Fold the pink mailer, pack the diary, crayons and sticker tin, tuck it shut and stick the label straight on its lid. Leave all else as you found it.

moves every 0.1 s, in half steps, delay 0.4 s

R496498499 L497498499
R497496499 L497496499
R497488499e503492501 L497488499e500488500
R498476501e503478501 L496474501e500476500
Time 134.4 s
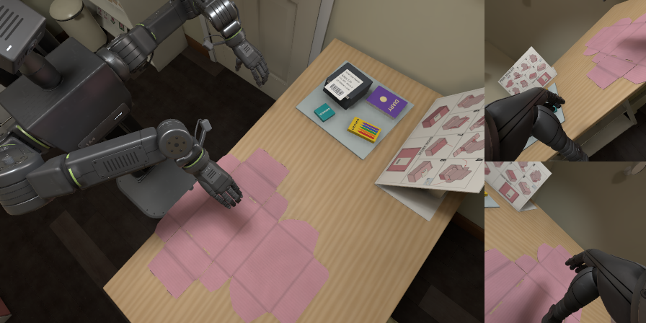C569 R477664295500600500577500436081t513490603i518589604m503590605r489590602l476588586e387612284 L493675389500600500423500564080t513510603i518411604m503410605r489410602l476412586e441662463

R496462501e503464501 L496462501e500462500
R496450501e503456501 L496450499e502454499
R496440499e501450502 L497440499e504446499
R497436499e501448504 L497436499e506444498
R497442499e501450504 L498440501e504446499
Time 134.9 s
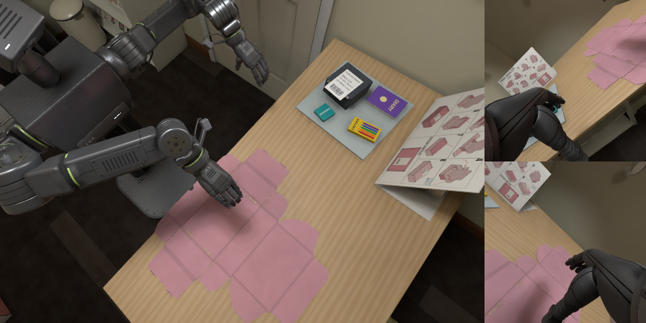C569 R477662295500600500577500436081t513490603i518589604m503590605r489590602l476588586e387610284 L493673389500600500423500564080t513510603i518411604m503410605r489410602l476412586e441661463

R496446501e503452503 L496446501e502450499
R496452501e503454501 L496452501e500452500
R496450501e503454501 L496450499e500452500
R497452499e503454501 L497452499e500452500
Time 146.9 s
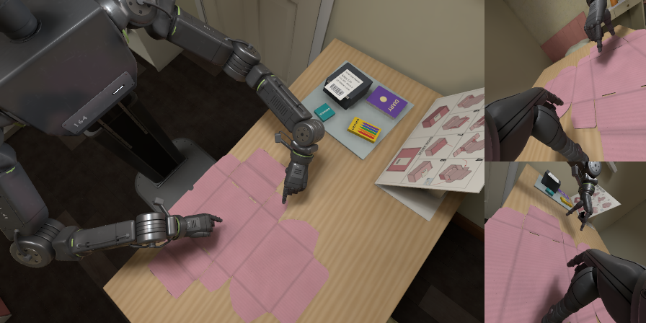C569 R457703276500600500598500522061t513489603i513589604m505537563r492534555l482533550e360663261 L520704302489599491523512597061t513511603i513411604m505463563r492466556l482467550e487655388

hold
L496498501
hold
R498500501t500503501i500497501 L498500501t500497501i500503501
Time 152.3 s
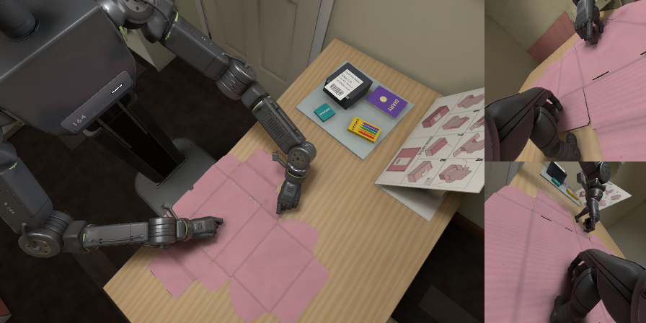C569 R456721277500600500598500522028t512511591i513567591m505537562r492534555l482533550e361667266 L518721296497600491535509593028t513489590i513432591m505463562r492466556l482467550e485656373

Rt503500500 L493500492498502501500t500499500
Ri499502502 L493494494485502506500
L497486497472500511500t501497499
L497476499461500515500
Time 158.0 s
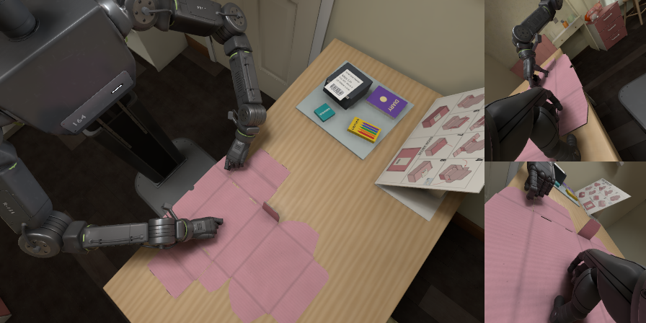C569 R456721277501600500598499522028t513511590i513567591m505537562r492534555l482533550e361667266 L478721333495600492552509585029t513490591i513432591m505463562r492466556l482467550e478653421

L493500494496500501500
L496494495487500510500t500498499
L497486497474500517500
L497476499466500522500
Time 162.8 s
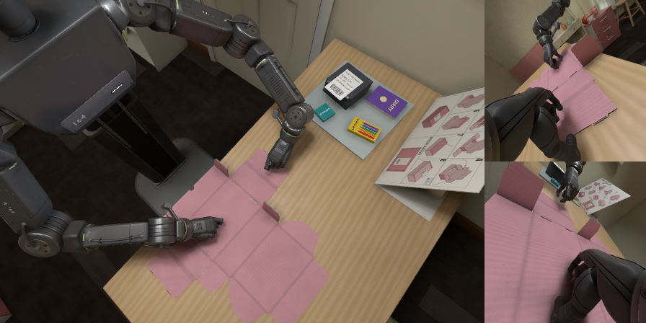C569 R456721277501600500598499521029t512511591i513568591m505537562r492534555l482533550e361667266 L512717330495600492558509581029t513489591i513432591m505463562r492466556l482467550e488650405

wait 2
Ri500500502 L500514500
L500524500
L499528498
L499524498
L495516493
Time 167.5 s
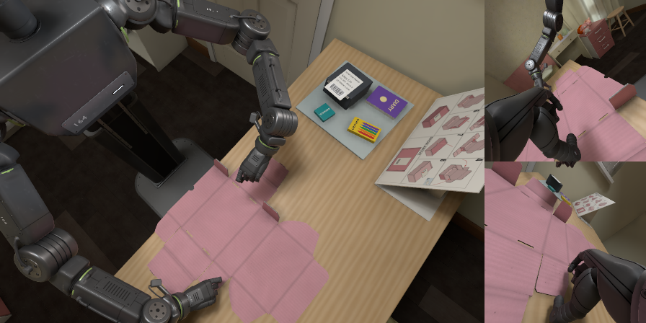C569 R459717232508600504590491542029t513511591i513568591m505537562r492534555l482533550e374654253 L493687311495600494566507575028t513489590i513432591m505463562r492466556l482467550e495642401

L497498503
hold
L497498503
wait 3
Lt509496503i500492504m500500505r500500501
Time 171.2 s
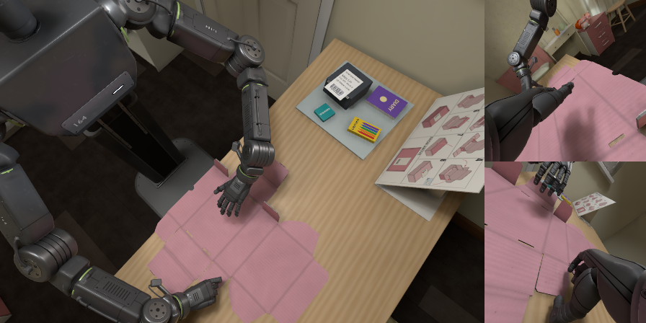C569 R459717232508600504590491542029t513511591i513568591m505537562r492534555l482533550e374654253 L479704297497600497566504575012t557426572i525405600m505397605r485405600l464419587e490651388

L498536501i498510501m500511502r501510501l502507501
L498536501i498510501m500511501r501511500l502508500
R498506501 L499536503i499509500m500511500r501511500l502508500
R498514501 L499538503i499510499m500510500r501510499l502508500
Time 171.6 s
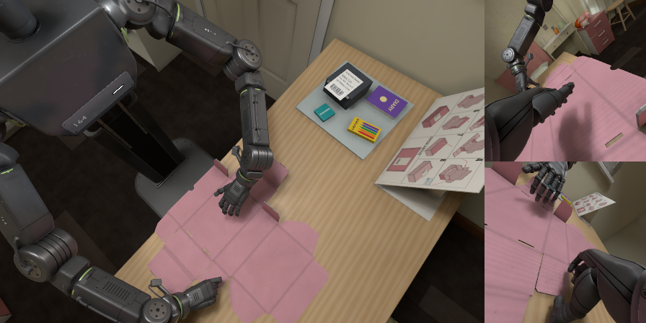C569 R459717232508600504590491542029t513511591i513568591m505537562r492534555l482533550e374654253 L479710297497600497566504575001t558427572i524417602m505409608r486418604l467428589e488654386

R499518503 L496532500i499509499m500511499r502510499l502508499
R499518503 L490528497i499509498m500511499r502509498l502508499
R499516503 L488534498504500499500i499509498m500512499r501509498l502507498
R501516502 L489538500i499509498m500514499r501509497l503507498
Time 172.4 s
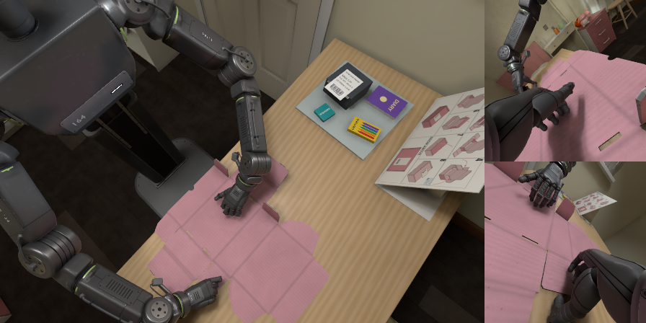C569 R458721232509600504590491542029t513511591i513568591m505537562r492534555l482533550e376655255 L477718295496600494566507575000t558427573i520441601m504432605r489443602l472447588e485657384

Lt496497499i499504499m501513501r500503499l500502499
R508502510501500497500 Li499504498
R505494507507500486500t501501499 Lm500505503
R502486506513500473500 Lt497498499m500498505l501502500
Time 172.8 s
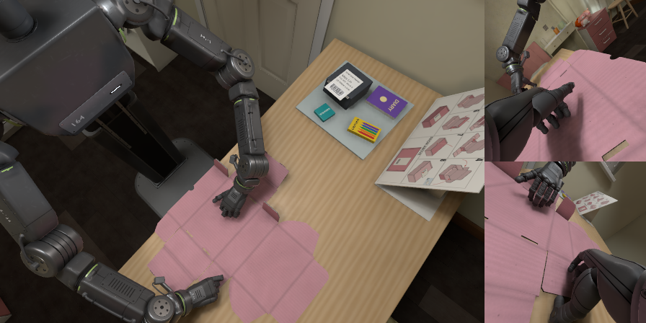C569 R460721233508600504591491541029t512511591i513568591m505537562r492534555l482533550e378655256 L476719294496600494566507575000t558427573i519448599m504439601r490450600l474453586e484658382

R501476504518500463500t502502499 Lt497498499m500495506r500498501
R501470502517500461500t503502499 Li500498501l500501500
R501476502512500471500 Lm500494507
Rt503503499 Lt500501500r500497502l499499500
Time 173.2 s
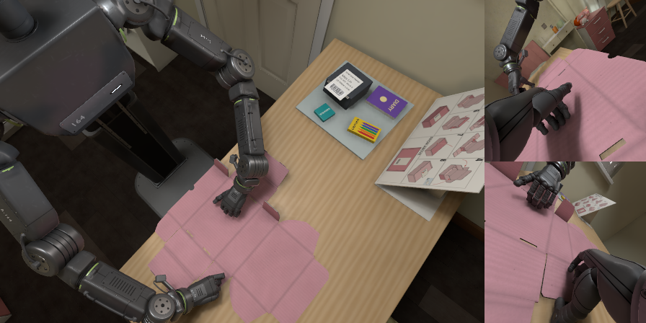C569 R461721235513599506590486541030t511510591i513568591m505537562r492534555l482533550e377656256 L476720295497600495566505575000t554424572i518452596m504455597r490455597l474456585e484658383

Rt503502499 Lt502501501m500493507l500499500
Rt503502499 Lt503502501
hold
Rt503501499 Lt502501501
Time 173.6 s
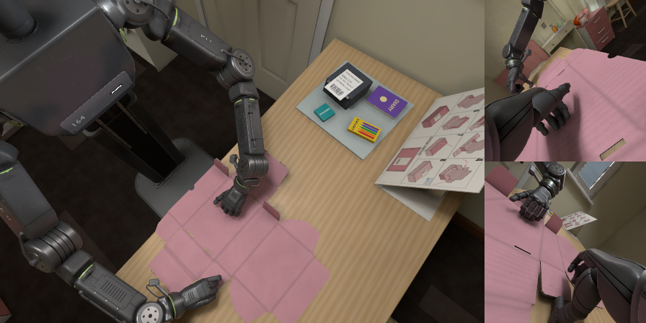C569 R461716234532594515585465539029t512511591i513568591m505537562r492534555l482533550e374659258 L476720295498600495566505575000t552422571i518452596m504455597r490455597l475457585e484658383

hold
Rt504501500 L504522509t501501500
Lt501501500
hold
hold
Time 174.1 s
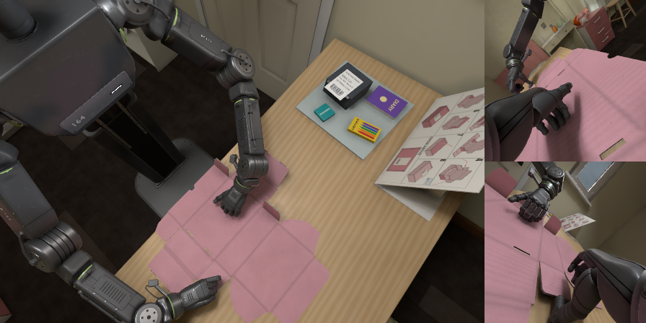C569 R461716234533593515585464539028t512512590i513568591m505537562r492534555l482533550e374659258 L476720295498600495566505575000t555424572i518452596m504455597r490455597l475456585e484658383

Li501498502
R506496509501500497500
R506484510507500486500
R509468512514500475500
R514454518515500468500
R521448526514502471500
R531452535508508482500t503501499
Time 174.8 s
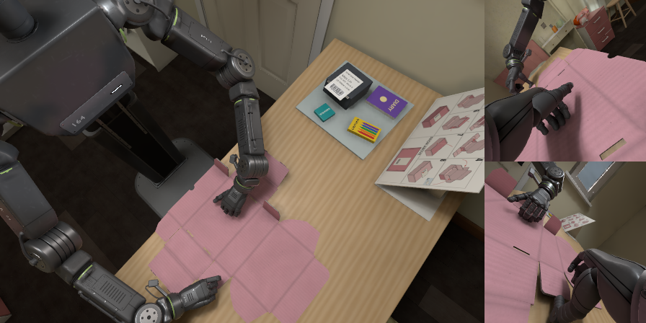C569 R461716234533593515585464539029t513511591i513568591m505537562r492534555l482533550e374659258 L476720295498600496566505575000t556425572i519452596m504455597r490455597l475456585e484658383

R542460541504514494500
R545474544500518504500t503500499e481510505
R543488543497518510500t503498500
R539498538496518512500t502497500
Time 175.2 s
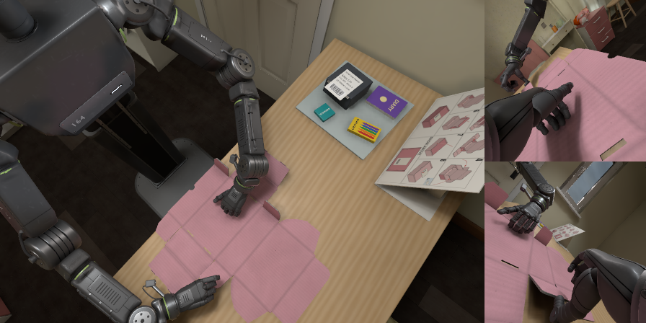C569 R463708236547585522578448536028t513511591i513568591m505537562r492534555l482533550e371661260 L476720295498600496566505575000t556425572i519452596m504455597r490455597l475456585e484658383

R538504537495518515500
R547516542496522517500t500494501
R553528548495528519500t499493501
R554536545495532521500t498496500
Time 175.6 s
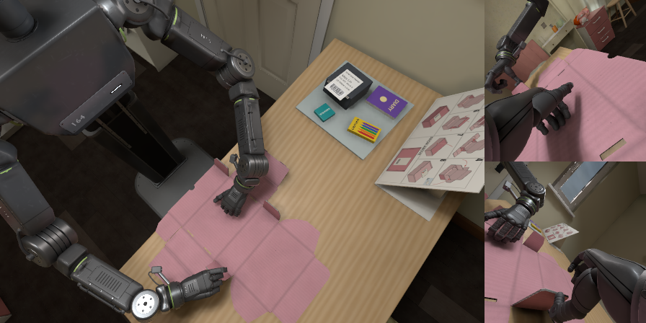C569 R469702242548586518581449529025t515515589i513568591m505537562r492534555l482533550e368662260 L476720295498600496566505575000t556425572i519452596m504455597r490455597l475456585e484658383

R546546540496532523500
R535552529498530516500
R523552519498526507500t499499499
R513542512499518503500t499500499
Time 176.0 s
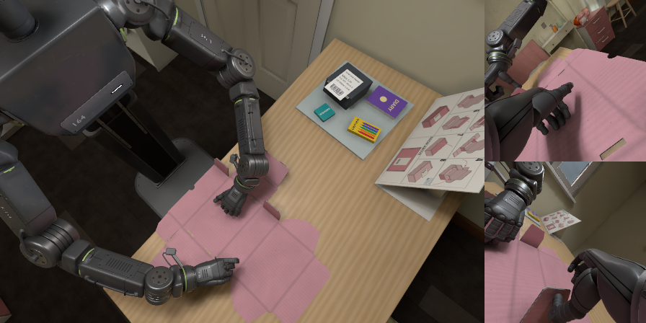C569 R477704249540591509589459519029t515511591i513568591m505537562r492534555l482533550e370662260 L476720295498600496566505575000t556425572i519452596m504455597r490455597l475456585e484658383

R507526506
R496490495498494501500
R483458485500480500500t500500499
R470438473500470500500t500500499 Li500498501
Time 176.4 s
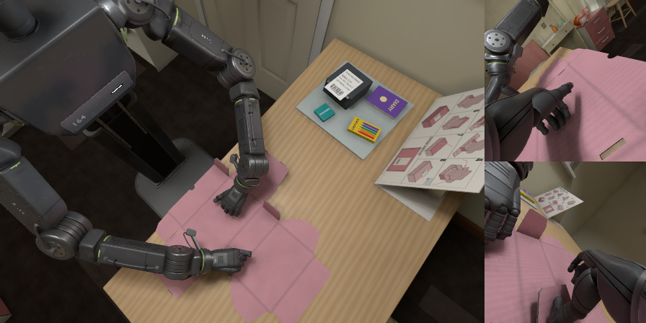C569 R483713254531595502595469502031t514509591i513568591m505537562r492534555l482533550e376664266 L476720295498600496566505575000t556425572i519452597m504455597r490455597l475456585e484658383

R464434469500466500500
R472428477499470503500t500501500
R479426491500478504500
R472440505498482507500
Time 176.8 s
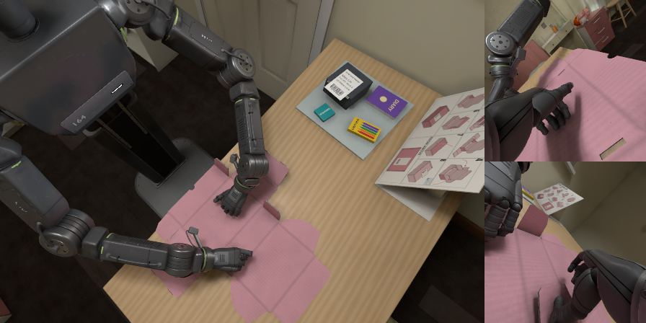C569 R482713254531595501595469503030t513510591i513568591m505537562r492534555l482533550e376664265 L476720295497600495566505575000t556425572i519452597m504455597r490455597l475456585e484658383

R451462513498484507500
R424486521498484507500
R401502526497482510500
R387512529497482510500
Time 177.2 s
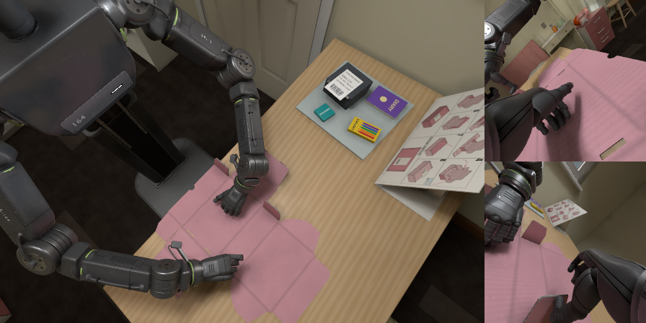C569 R477701250529595506593470520029t513511591i513568591m505537562r492534555l482533550e372657256 L476720295498600496566505575000t556425572i519452596m504455597r490455597l475456585e484658383

R381516532497480510500
R381518532497480510500
R381518532498480512500
R384522533498480512500
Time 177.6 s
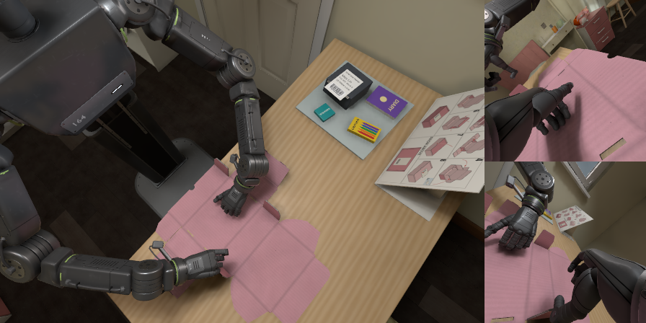C569 R465696253525597506592475529029t513511591i513568591m505537562r492534555l482533550e361655252 L476720295498600495566505575000t556425572i519452596m504455597r490455597l475456585e484658383

R388530538498480512500
R401548543498480512500
R415566546496480512500
R434574545497482510500
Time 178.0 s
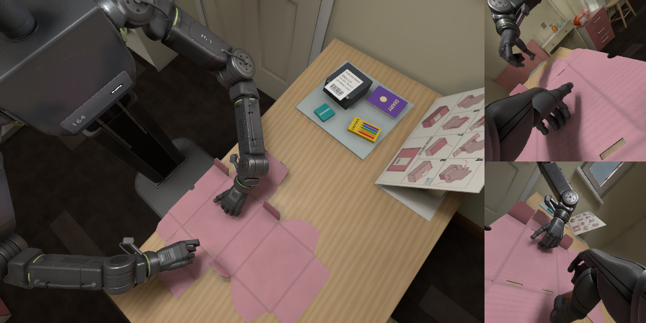C569 R446699257520598506590480539029t513511591i513568591m505537562r492534555l482533550e343651251 L476720295498600495566505575000t556425572i519452596m504455597r490455597l475456585e484658383

R453570540497484508500
R474548527
hold
hold
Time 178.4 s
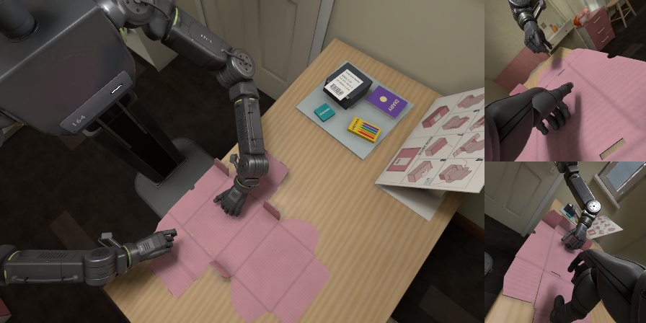C569 R425707265512599506585487551029t513511591i513568591m505537562r492534555l482533550e331646252 L476720295498600496566505575000t556425572i519452596m504455597r490455597l475456585e484658383

R501500502501500502500
hold
hold
R502500499
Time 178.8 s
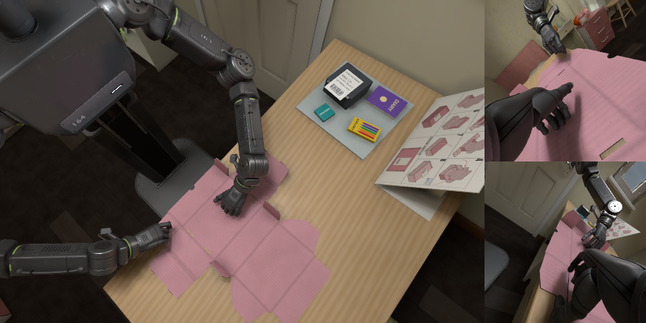C569 R418716270508600505582490557029t513511591i513568591m505537562r492534555l482533550e329648255 L476720295498600496566505575000t556425572i519452596m504455597r490455597l475456585e484658383

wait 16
R505512502
R506522504500498500500
R508528503
R509524505
R510516509
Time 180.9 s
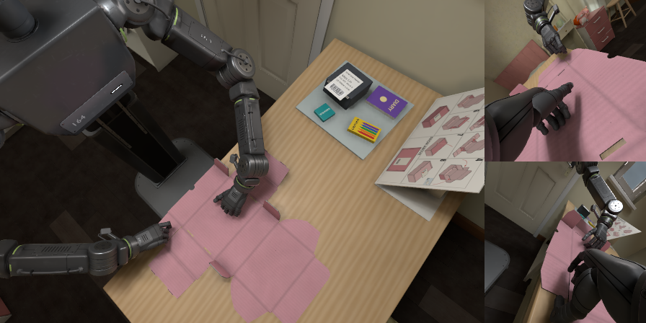C569 R418716270508600506582491557029t513511591i513568591m505537562r492534555l482533550e329648254 L476720295498600496566505575000t556425572i519452596m504455597r490455597l475456585e484658383

R514506514e513506499
R515502516
R515502516
R511502511
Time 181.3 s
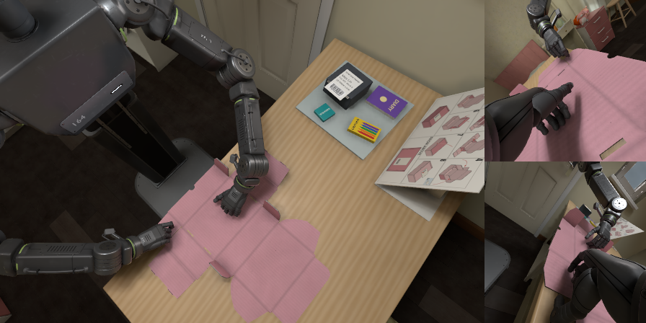C569 R419721271508600506581490557029t513511591i513568591m505537562r492534555l482533550e331651256 L476720295498600496566505575000t556425572i519452596m504455597r490455597l475456585e484658383

R508500510502500499500
R507494508510498487500
R505486507518500476500t501503499
R503478503524500467500t501504499
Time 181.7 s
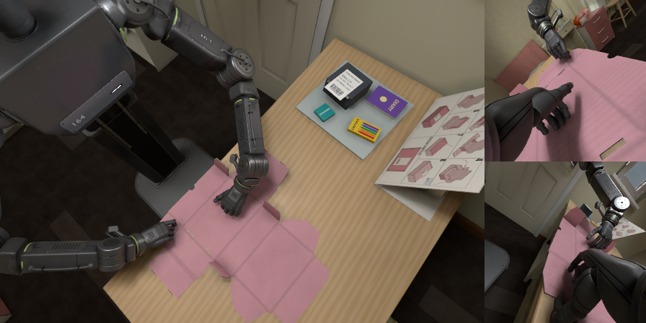C569 R421721273508600505581491557030t512510591i513568591m505537562r492534555l482533550e332651256 L476720295498600496566505575000t556425572i519452596m504455597r490455597l475456585e484658383

R503470501527502464500 Lm500492507
R505462502526500462500t501505498
R509456507525502464500
R517450515524502467500t500505498
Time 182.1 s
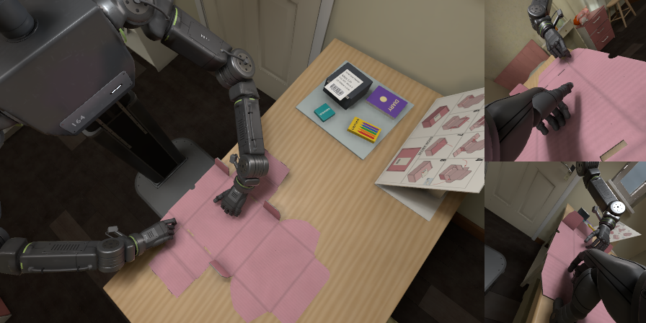C569 R421720274514599510580483557031t513508592i513568591m505537562r492534555l482533550e331651256 L476720295498600496566505575000t556425572i519453596m504456597r490455597l475456585e484658383

R523448521519502471500t499504498
R534452532512506482500t498504498
R545460543504512494500
R555474552497520508500t498501499e518488474
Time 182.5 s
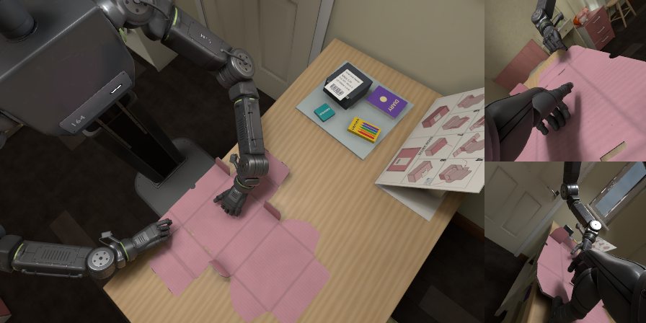C569 R421715274532592523575461554030t514509591i513568591m505537562r492534555l482533550e326653260 L476720295498600496566505575000t556425572i519453596m504457597r490456596l475456585e484658383

R560488554490524519500t498498500e539476450
R559502552490526519500t498496501e549492461
R559512552491526516500t499492502e542534509
R556518549492526514500t500495501e532572558
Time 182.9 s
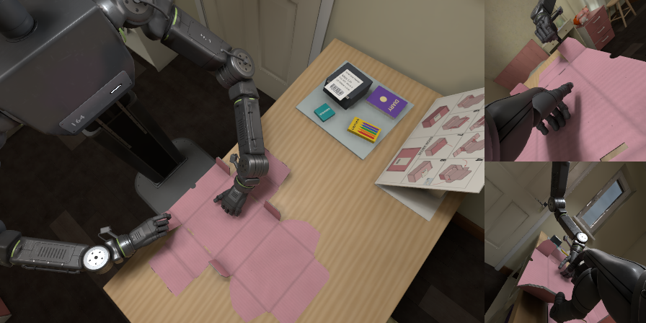C569 R426704278545584530570446546024t514515589i513568591m505537562r492534555l482533550e324654263 L476720295498600496566505575000t556425572i519453596m504457597r490456596l475456585e484658383

R548534541492528518500t501496501
R540550531493530520500
R530556521495530515500
R520552513497524508500t501499500
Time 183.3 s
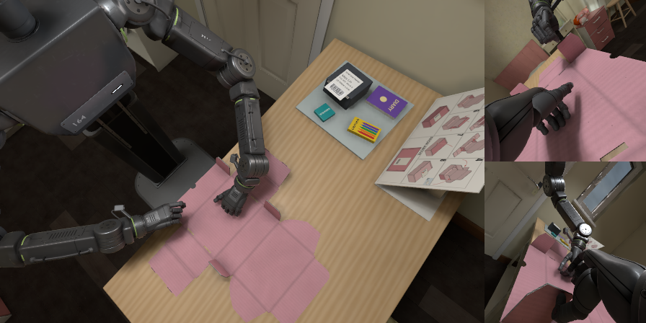C569 R436704287538590519582457538026t512513590i513568591m505537562r492534555l482533550e331653257 L476720295498600496566505575000t556425572i519453596m504457597r490456596l475456585e484658383

R511540506497516503500
R503518501498504501500t501500500
R491482493498490501500
R477452481500478500500
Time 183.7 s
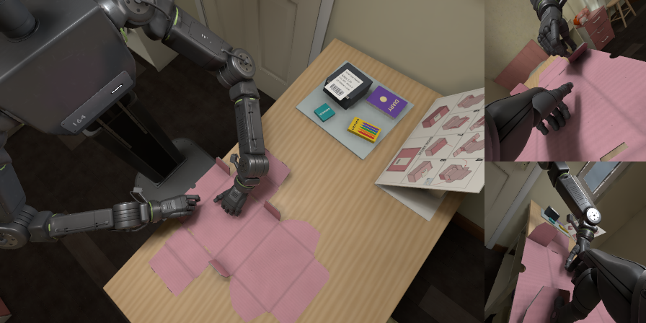C569 R443710293532594511590467527030t512510591i513568591m505537562r492534555l482533550e336667273 L476720295498600496566505575000t556425572i519453596m504457597r490456596l475456585e484658383

R467438470500470500500t500501500
R465432466500470500500
R475428473499476503500
R484430476498482505500
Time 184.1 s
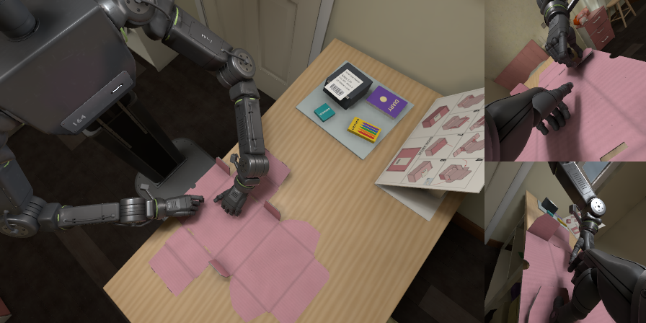C569 R444715294530595507593469521030t513510591i513568591m505537562r492534555l482533550e337669277 L476720295498600496566505575000t556425572i519453596m504457597r490455596l475456585e484658383

R487448467497486508500
R480472443497486508500
R467494416495486510500
R459508396495486510500
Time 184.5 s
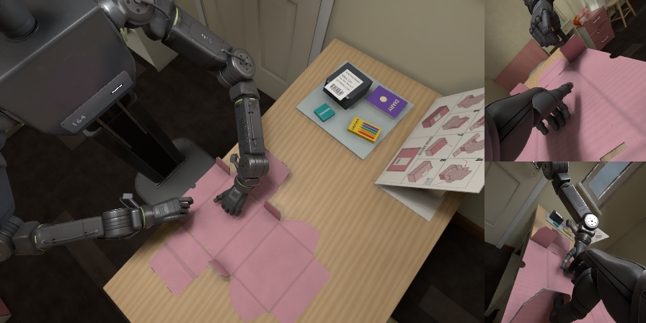C569 R438703289528595511588469536029t513511591i513568591m505537562r492534555l482533550e334658261 L476720295498600496566505575000t556425572i519453596m504457597r490456596l475456585e484658383

R455514386495486510500
R456522384495486510500
R463532385494484511500
R474546390494484511500
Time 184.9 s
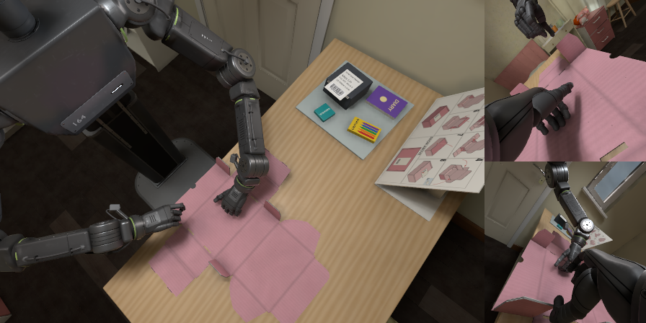C569 R434696280523597511586475545029t513511591i513568591m505537562r492534555l482533550e333649253 L476720295498600496566505575000t556425572i519453596m504457597r490456596l475456585e484658383

R487562396494484511500
R498572406493486509500
R503574419493488509500
R504560438495490509500
